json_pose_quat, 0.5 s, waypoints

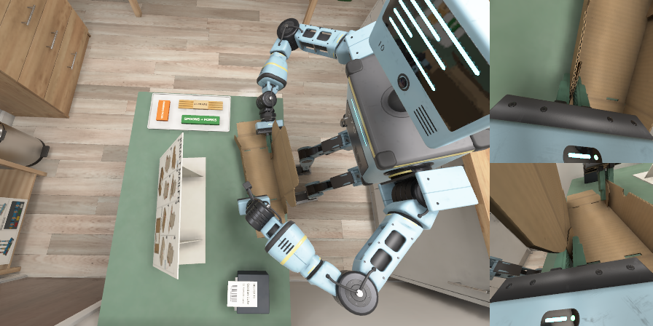R 398 -31 884, 1 95 -31, 100 0 2, 7. L 522 152 877, 2 -41 -91, -100 -1 -1, 8. Base. Camera 607 261 1770, -9 -27 -96, -99 15 5
{"right": {"position": [0.398, -0.031, 0.884], "rotation": [0.411, -0.569, -0.574, -0.421], "gripper": 0.007}, "left": {"position": [0.522, 0.152, 0.877], "rotation": [0.144, 0.694, -0.689, 0.154], "gripper": 0.008}, "base": [0.000, 0.000, 0.000]}

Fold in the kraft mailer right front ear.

{"right": {"position": [0.396, -0.032, 0.883], "rotation": [0.418, -0.568, -0.572, -0.419], "gripper": 0.000}, "left": {"position": [0.523, 0.166, 0.876], "rotation": [0.143, 0.694, -0.688, 0.156], "gripper": 0.034}, "base": [0.000, 0.000, -0.001]}
